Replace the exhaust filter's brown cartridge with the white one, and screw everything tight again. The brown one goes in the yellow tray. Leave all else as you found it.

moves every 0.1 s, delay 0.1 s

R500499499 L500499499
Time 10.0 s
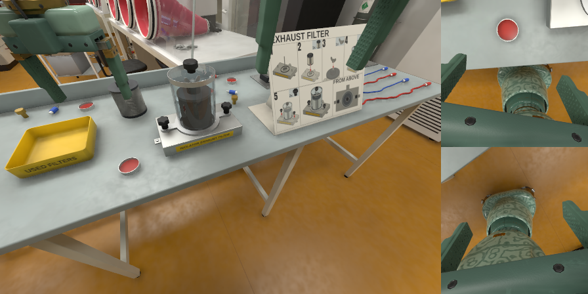C546 R528524302501600500600500509110e592492280 L441543318500600500600500509110e392506268

R500498499 L500498499
R500494498e500494497 L500494499e502491496
R500488498e500487494 L501488498e503483494
R501483497501500500500e499482492 L501482497501500500500e504478493
R500480497e499479492 L500479497e505477492
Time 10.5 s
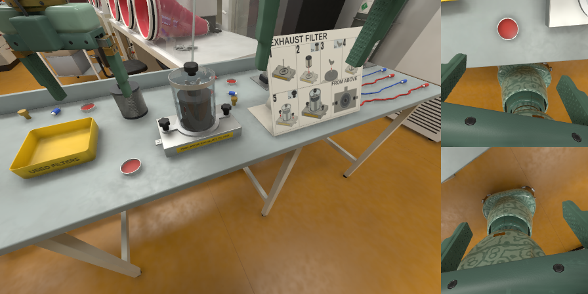C546 R528523303501600500600499509110e591491280 L441542320500600500600500509110e393504268

R500476499e497476491 L499476499e506474492
R500472499e496473489 L500472500e508472492
R500476499e497476490 L501475499e507475494
R500479499e498478492 L500479499e505478495
R500478500e498477492 L499479500e505478494
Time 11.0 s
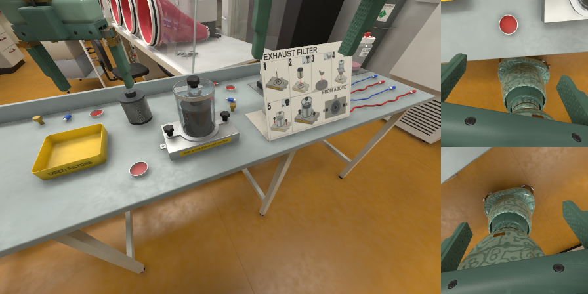C546 R527522309501600500600499509110e589490280 L440541326500600500600500509110e396502270

R500479500e498478493 L500479499e505479495
R500480499e498479494 L501479499e505479495
R500478499e498478493 L500478500e505478495
R500479500e498478493 L500480500e504479496
R500479500e498478494 L500479499e504479496
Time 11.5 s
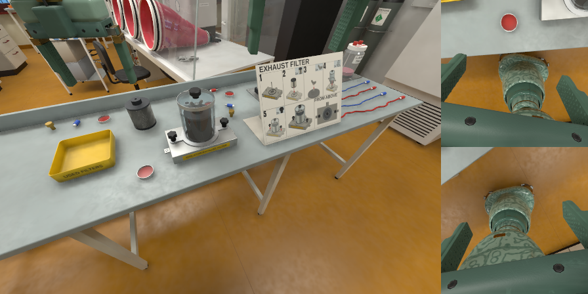C546 R527522315501600500600499509110e587489282 L440541332500600500600500509110e399502273

R500479500e498478494 L500478499e505478496
R500479499e498478494 L500478500e505478496
R500476500e497476493 L500477500e505478496
R500477500e497477493 L500478500e505478497
R500480500e498479495 L500479499e505480497
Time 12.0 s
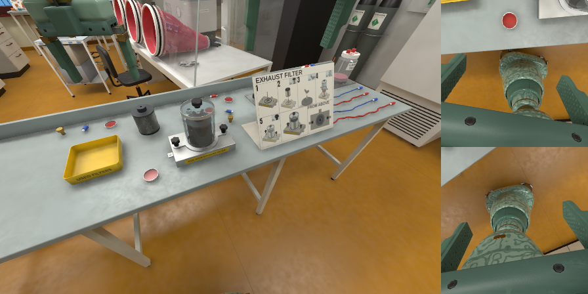C546 R526522320501600500600499509110e585489284 L439541337500600500600500509110e401502277

R500480500e498479495 L500481500e504481497
R500480500e498479495 L500480500e504480498
R500479500e497479495 L500479500e505480498
R500480500e498480496 L500481500e504481498
R500481500e498480496 L500481500e504482498
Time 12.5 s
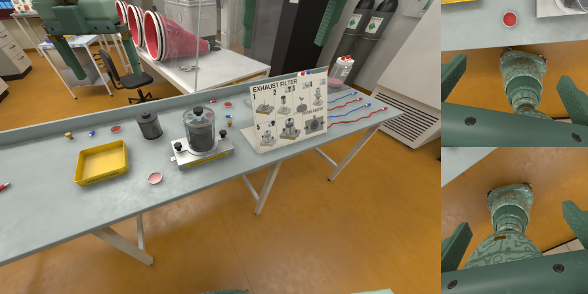C546 R526523324501600500600499509110e583489286 L439542341500600500600500509110e404502280

R500482501e498480496 L500481500e503482499
R500485500e499482498 L500486500e502484499
R500490500e500487499 L500491500e501489500
Re500493500
hold
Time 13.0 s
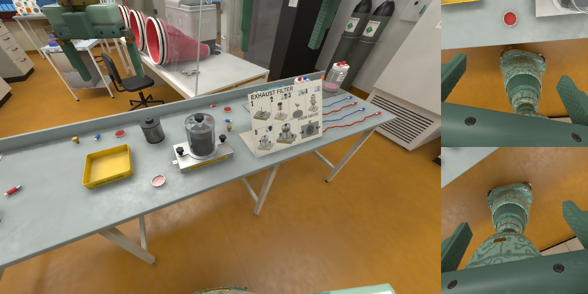C546 R525525327501600500600499509110e582490287 L439545344500600500600500509110e404504282

hold
L500498499500500500500
hold
hold
R499499500
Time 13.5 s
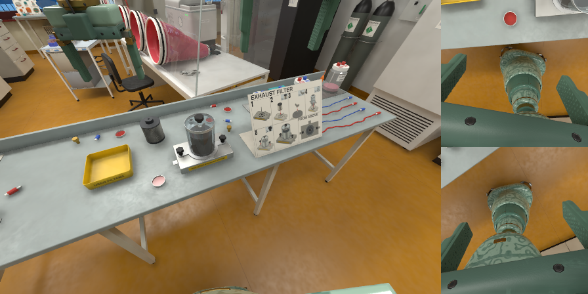C546 R525525327501600500600499509110e582490287 L439545344500600500600500509110e404504282

R498500500499501501500
R496502499499501502500
R493504499500502504500e501501500
R490505499499503505500e501501500
R488505499499504506500e501502502
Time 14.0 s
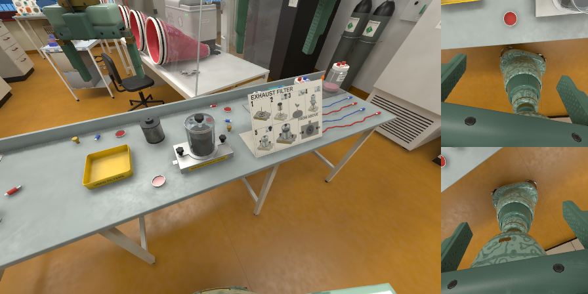C546 R522527327496600499600504506110e582490288 L439544344500600500600500509110e404504282

R484506499498505508500e502503502
R480508498497507510500e502505503
R477508496496509512500e503506504
R473507495495510514500e504506504
R470505494493512516500e504506504
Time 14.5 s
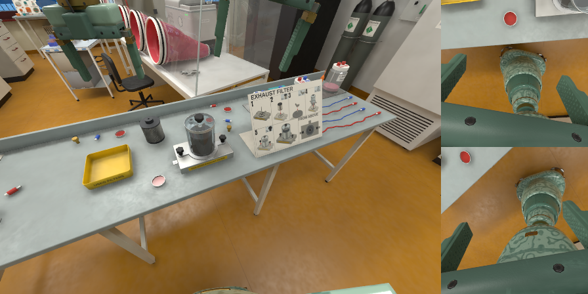C546 R511531326476597495597523491110e583492289 L439544344500600500600500509110e404504281

R467503492490515518500e504507504
R464500491487517519500e504508505
R462497491484519520500e504509506
R460493492480522522500e504509506
R461488493476524523500e505509505
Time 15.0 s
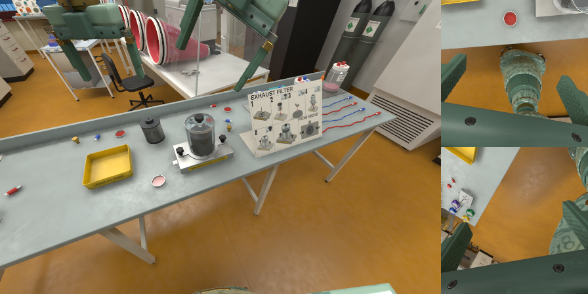C546 R491531322441580486574546451110e584496292 L439544344500600500600500509110e404504282

R462483496471527523500e506511506
R465480501466529523500e506512506
R469478506462530522500e506512506
R474477513459531522500e506513506
R481478521455531522500e506513506
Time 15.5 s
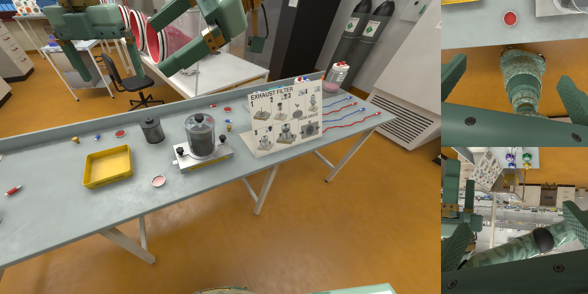C546 R472521324409539490517515403110e586502295 L439545344500600500600500509110e404504282

R488482529451532522500
R495489536448533521500
R502498540445533521500
R508505539444532521500
R511511533444531520500
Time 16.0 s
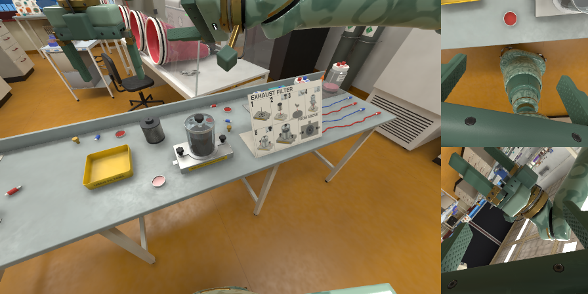C546 R470517343405509529475424440110e589508298 L439545344500600500600500509110e404504282

R511514521445528519500
R511518509448525517500
R513523503451523514500e501504501
R517528502454524511500e503505501
R525534504459525506500e503505501
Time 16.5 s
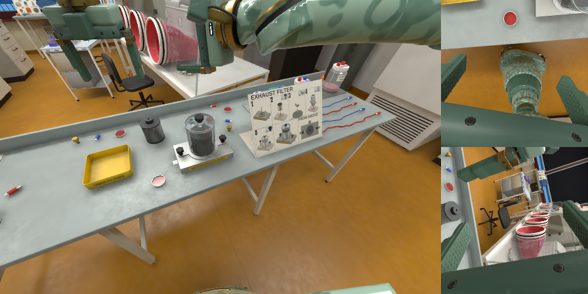C546 R478528349422526557497408538110e590511299 L439544344500600500600500509110e404504282

R533538505464526500500e506505500
R540540503468525495500e506507500
R543541498470523492500e507508500
R544540491472520489500e507508500
R543536485474517488500e506508500
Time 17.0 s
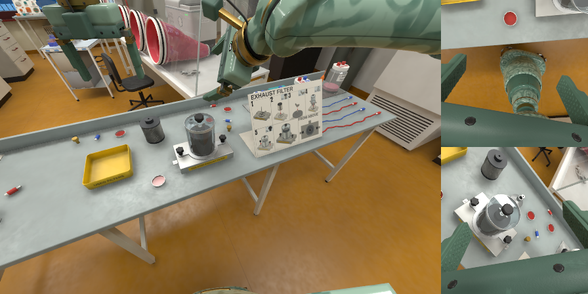C546 R499550349454567558520444581110e594515299 L439544344500600500600500509110e404504281

R541532479475514487500e506508500
R538526475477511487500e507507499
R534521473479508488500e505505499
R531517473480506488500e504506500
R529512475482503489500e504504499
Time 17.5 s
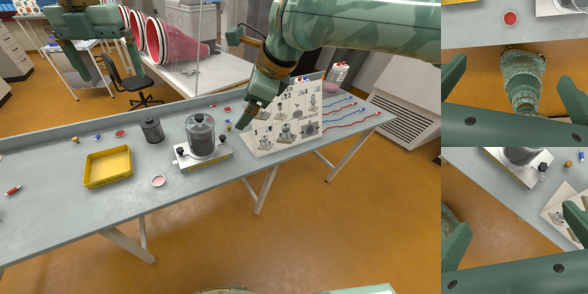C546 R519564336481593530529476593110e598520298 L439545344500600500600500509110e404504282

R525508477485501490500e504504499
R522506479487501491500e503506500
R519504482489500492500e502504500
R516502485490499493500e501502500
R513500487492499495500e503502499
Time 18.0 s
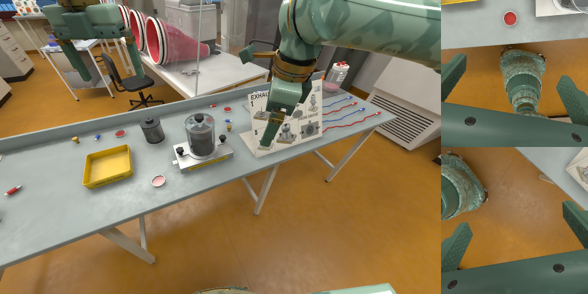C546 R530567325495600507527494596110e600522298 L439544344500600500600500509110e404504281

R510500490494499496500e502504500
R507500493496499497500
R505500495497499498500
hold
hold
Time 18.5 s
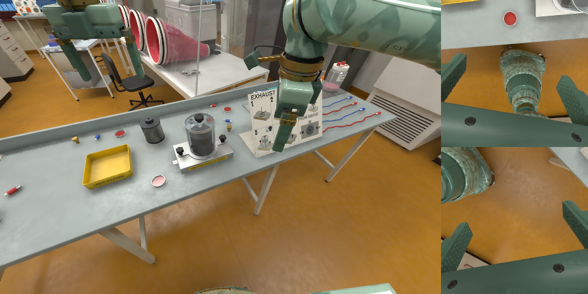C546 R534567321500600500526500597110e601523297 L439544344500600500600500509110e404504281

hold
hold
B502499502
B505497504
B507496505
B510495507
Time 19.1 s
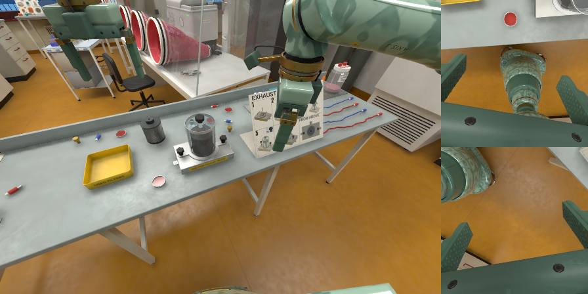C546 R534567321500600500526500597110e601523297 L439544344500600500600500509110e404504282

B512493509
B514492511
B516491513
B519490514
B521489515
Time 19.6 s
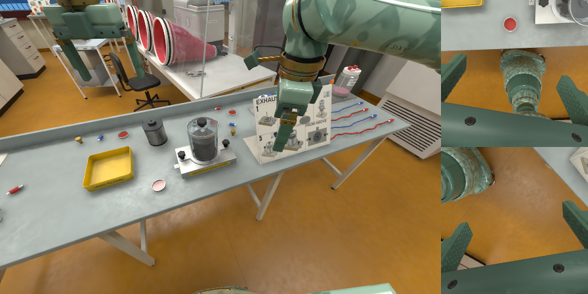C546 R534567321500600500526500597110e601523298 L439544344500600500600500509110e404504282

B522488516
B523487518
B524487519
B525486519
B526486519
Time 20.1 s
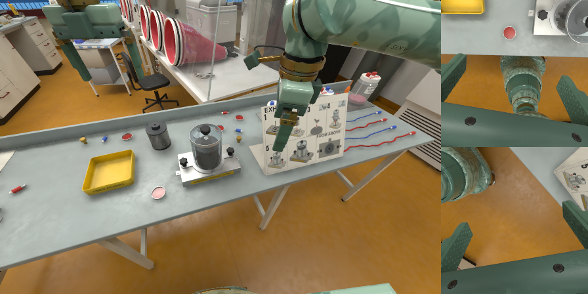C546 R534567321500600500526500597110e601523297 L439544344500600500600500509110e404504282

B527485520
B527485520
B527486520
B526486520
B525486519
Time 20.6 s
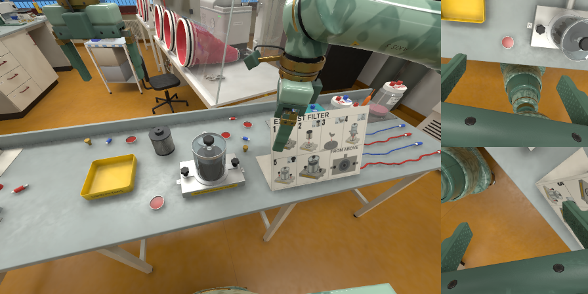C546 R534567321500600500526500597110e601523297 L439544344500600500600500509110e404504281

B524487518
B523488517
B522488517
B520489515
B519490514
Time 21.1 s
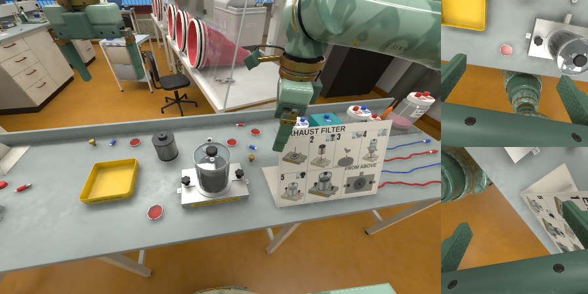C546 R534567321500600500526500597110e601523297 L439544344500600500600500509110e404504281

B516491512
B514492511
B512493509
B510494507
B507496505
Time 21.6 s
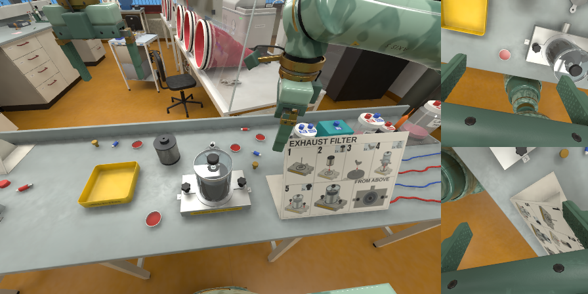C546 R534567321500600500526500597110e601523297 L439544344500600500600500509110e404504281

B505498504
hold
hold
hold
hold
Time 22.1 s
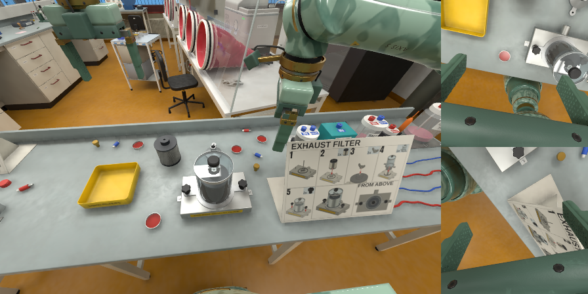C546 R534567321500600500526500597110e601523297 L439544344500600500600500509110e404504282

hold
L500500500
hold
hold
R497512502501502502460 L505519494501511498460
R494526505502503504460 L510539489502523496460
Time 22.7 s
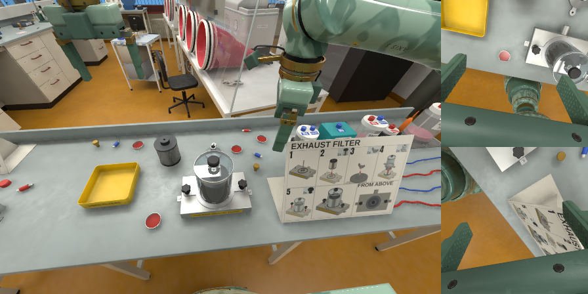C546 R534567322499600500526500597110e601524298 L439545344500600501600499506110e402506282

R492536507503504506466 L512551486502530494463
R491540509503506507500 L514556484503533494500
R491544509503506507500 L516558482504535494500
R491544509504506507500 L516557482505535493500
R490545508504506508500 L515559483506535493500
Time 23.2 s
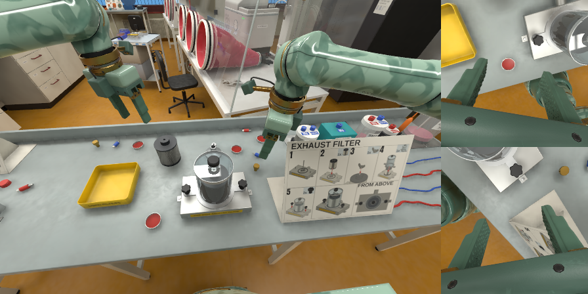C546 R529589326489599506535499594064e603542299 L447575335512599503585491448064e389529281

R490545508503506508500 L515559483507534494500
R490544509503506508500 L515558483508534495500
R490544508503505508500 L516558483509533495500
R489542505502504506500 L516558485508529495500
R489539503501503503500 L515556488507523496500
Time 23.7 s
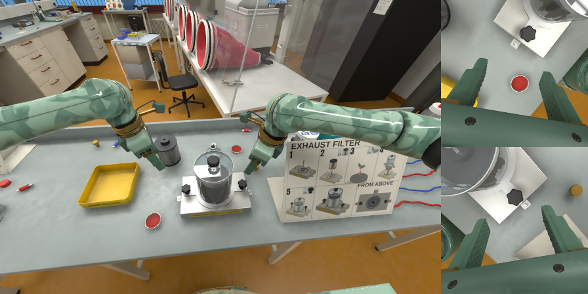C546 R524613330476596512545500589064e603559296 L455607326525597505536495407064e385554278

R490532502501501502500 L514547494505513498500
R492525500 L512537497502505499500
R496513499 L507520499
L502506500500500500500
L499500500
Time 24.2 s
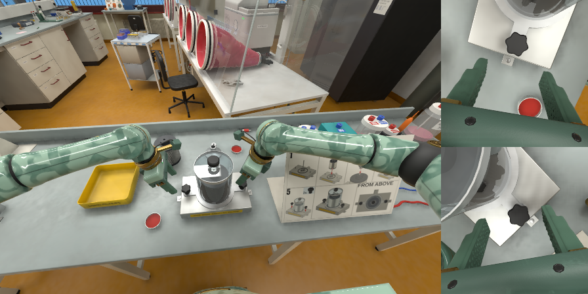C546 R519626331474596513546500589064e600566296 L461626324529596505520500402064e388565277

hold
R500502500500502500500 L502501500500502500500
R501512501500510500500 L510509502500513500500
R502523502500519499500 L518518503500525501500
R503526502500521499500 L520522503500530500500
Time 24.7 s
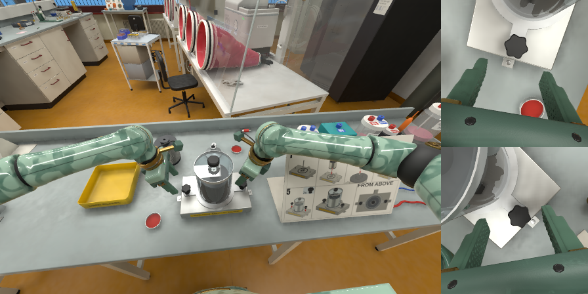C546 R520630331476596516555500583064e599569296 L464629325529596501506500400064e393567281

R502524502501519500482 L518521502501530499482
R501522500501517501500 L510522500501527500500
R501519500500514500500 L503520499500523500500
R501512500500508500500 L500513499500514500500
R500505499501500500478 L500505500501501500478
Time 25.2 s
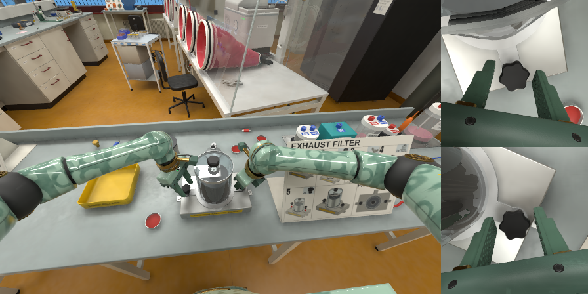C546 R521642332482596523578500562046e596575294 L470641325527595487458500409046e403574284

R499500499501484500500 L500501500501480500500
R500499499500470500500 L501501501501461500500
R500499499500464500500 L500501502501453500500
R500499499501463500500 L500501502501451500500
R500499499501463500500 L500501502501451500500
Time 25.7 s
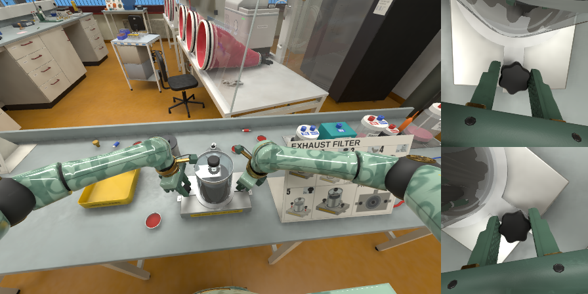C546 R520643331474596513545500589034e598573295 L470641326529596503512500401035e397574280

R500499500501466500500 L499501501501454500500
R501499500501478500500 L500501501501471500500
R501499501501492500500 L500501500501490501500
hold
hold
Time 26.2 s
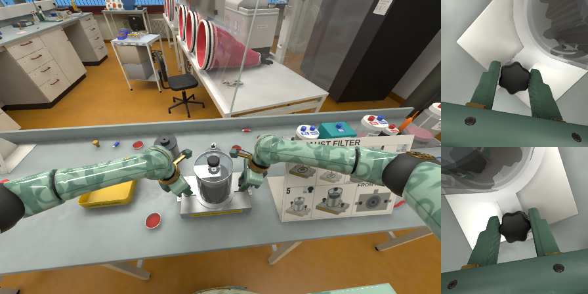C546 R520643331471596502507500600034e597573295 L470641326524596518561500420035e396575279

R491499503501507500510 L510501503501520501510
R482499504501514500504 L518501506500537500504
R489500506500511500500 L512500502500527500500
R504499506 L499498493501510500500
R518498501 L485498488
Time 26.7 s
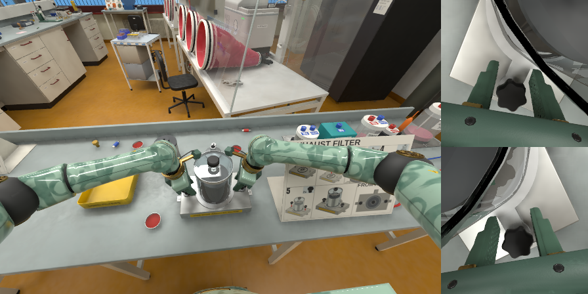C546 R516643332471596506521500598039e594573296 L474641326528596508529500404039e399574281

R528498498 L477499489
R526499496 L480500493
R515499494 L487500499
R498499495 L500500506
R483500497 L514499511
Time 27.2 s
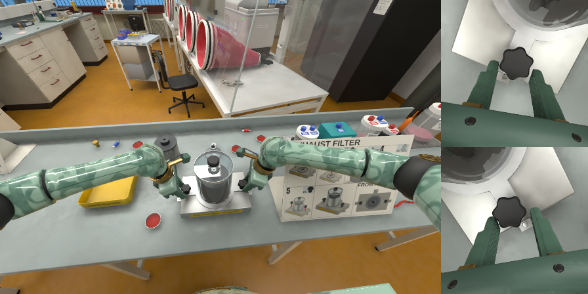C546 R524643330471596506521500598038e601572293 L465641325528595509528501404039e394573278

R476500503 L522499510
R476500505 L523499507
R487499506 L513499501
R503499507 L500499493
R517499502 L487499489
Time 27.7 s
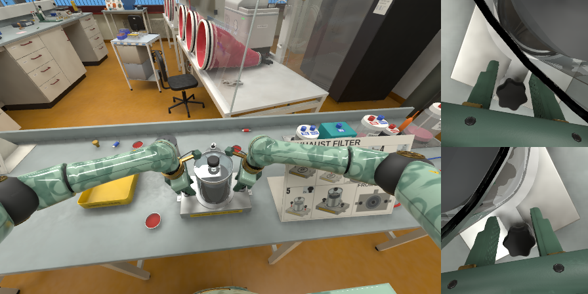C546 R516643332472596506521500598039e594573296 L474641327528596509528500404039e399574281

R527499498 L478499489
R526499496 L479500492
R517499495 L486500498
R500500496 L499500506
R484500497 L512500511
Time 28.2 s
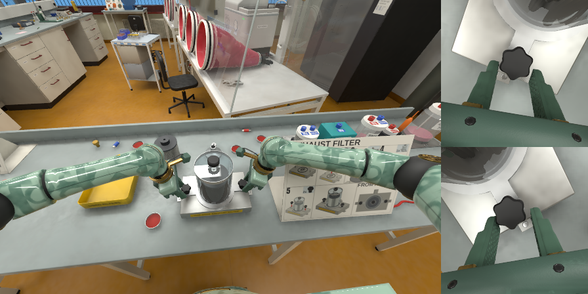C546 R525642330471596506521500598038e601572293 L465641325528595509528501404039e393573278

R476500502 L522500510
R475500505 L524499508
R486500507 L514499501
R500499507 L502499493
R515498502 L488499489
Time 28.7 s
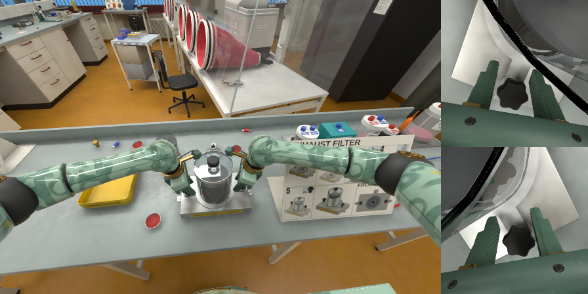C546 R516643332472596506521500598039e594573296 L474641327528596508528500404039e399574281

R526498499 L478499489
R527498496 L478499492
R518499495 L485500498
R501499495 L499500505
R485500496 L511500510e512498511
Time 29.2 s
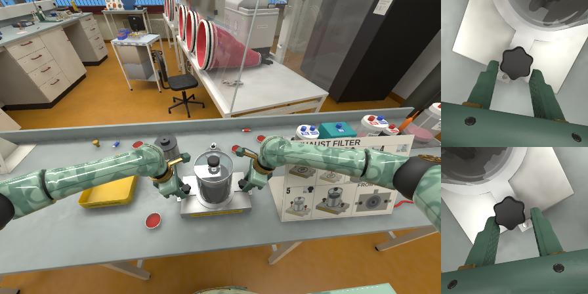C546 R525642330471596506521500598038e601572293 L465641325528595509528501404039e393574278

R477500502 L521499510
R475500505 L523499508
R485499507 L515499502
R498499507 L504499494
R514499503 L490499489
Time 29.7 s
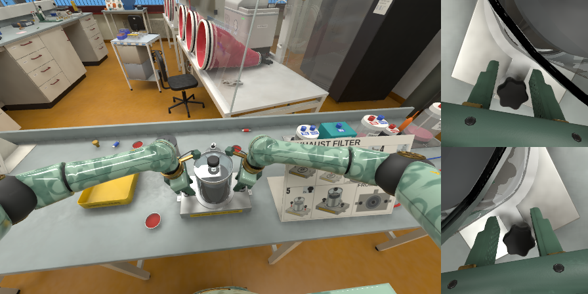C546 R516642332472596506521500598039e594573296 L474641327528596508528500404039e399574282

R525499499 L479499489
R528499496 L477499492
R520499495 L484500497
R503499495 L497500504
R487500496 L510500510
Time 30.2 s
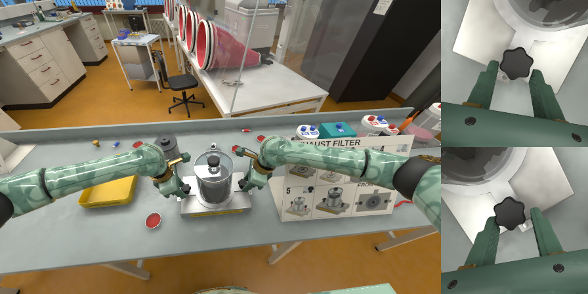C546 R525642330471596506521500598038e601572293 L465641325528595509528501404039e393573278

R478500501 L520499510
R474500504 L523499508
R482500506 L517499503
R496500507 L506499495
R513499504 L491499489
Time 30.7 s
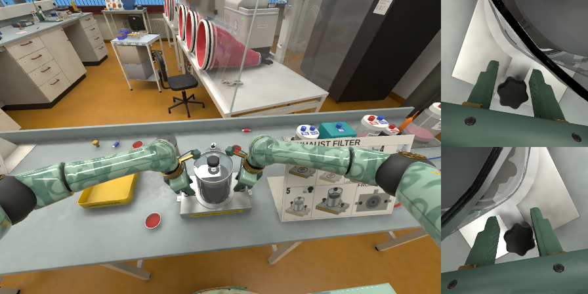C546 R516642332472596506521500598038e594574296 L474641327528596508528500404039e400574282

R524499499 L480499489
R525499497 L479500492
R519499496 L485500497
R510499497 L492500499
hold
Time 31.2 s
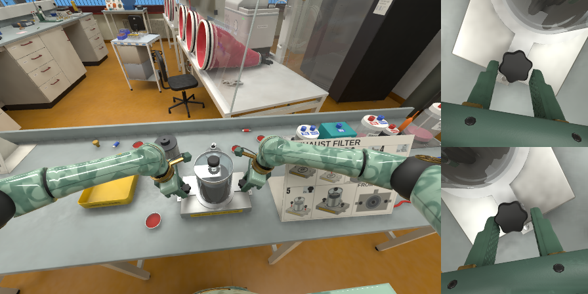C546 R524642330471596506521500598038e601573293 L466641325528595509528501404039e393573278

L499500500
hold
L500499500
R494500498 L504499504
R487500496 L509500509
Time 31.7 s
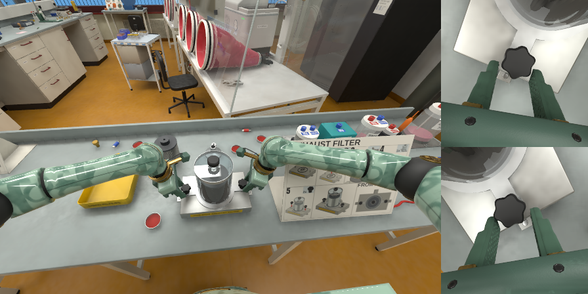C546 R524642330472596506521500598038e601573293 L466641325528596509528500404039e393573278

R480500500 L517500510
R475500505 L522500509
R483500507 L518499504
R497499507 L508499497
R514499504 L494499490
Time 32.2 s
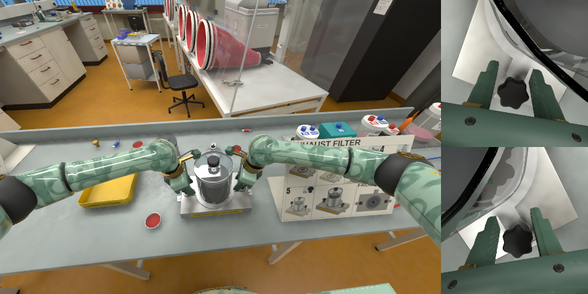C546 R516642332472596506521500598039e594574296 L474641327528596508528500404039e400574282

R526499499 L482500488
R527499496 L478500491
R518499494 L481500495
R501499495 L491500502
R485499496 L504500509
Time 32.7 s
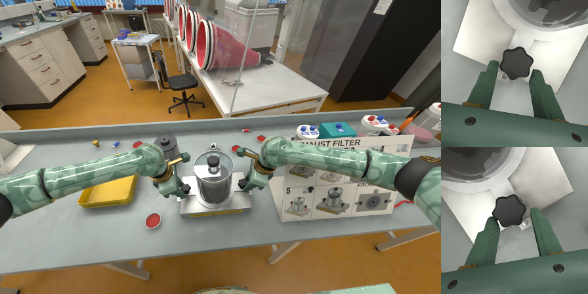C546 R524642330471596506521500598038e601573293 L465641325528595509528501404039e393573278

R477500502 L516500510
R474500505 L523500510
R486500507 L520500505
R502499507 L511500499
R517499502 L497499495
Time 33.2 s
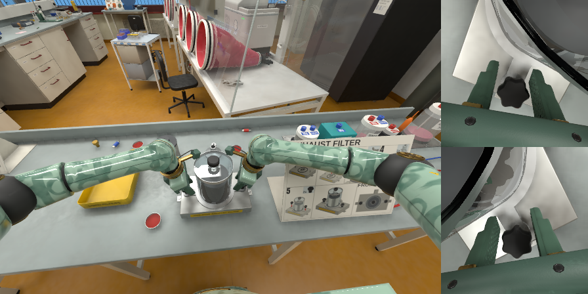C546 R517642332472596506521500598038e595574296 L474641327528596508528500404039e400574282

R526500496 L485499494
R524500495 L487499496
R513500494e512495495
R496500498
R484500502
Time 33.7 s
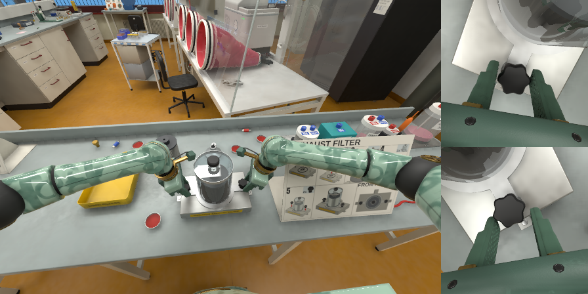C546 R524642330471596506521500598038e601572293 L470640326528596509528500404039e396573280

R486499503
R495499501
hold
R501500499500500500491 L500500500500500500491
hold
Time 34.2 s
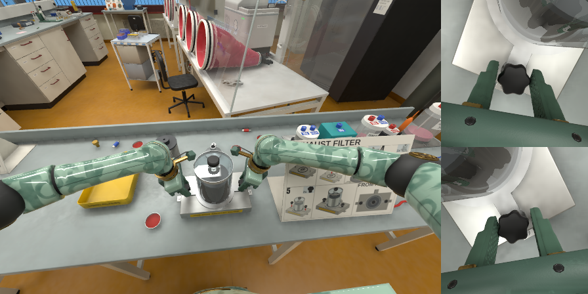C546 R520642331472596506521500598038e598572295 L470640326528596509528500404035e396573280

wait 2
R500499501 L500499500500500500492
R500498501501500500493 L500498500
R500496501501500500504 L500497500
L500497499
hold
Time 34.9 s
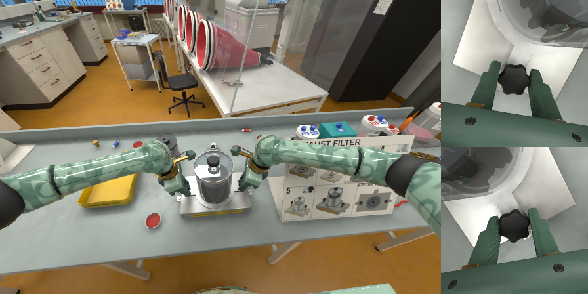C546 R520641331472596506520500598034e598572295 L470640326528595509528500404034e396573280

hold
hold
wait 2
R500489496 L500490496
R500481490 L501482490499500501500
R501487477500499500500 L502487476
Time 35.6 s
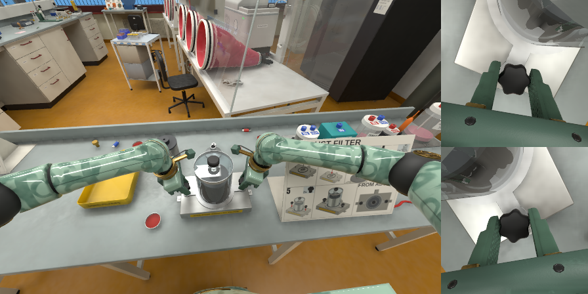C546 R520637329471596507521499598034e600570294 L470636324528596509528500404034e395571280

R503499468 L503498468
R503508473 L503508473
R502514484 L502514484
R501517493 L501516493
R500517498 L500516497
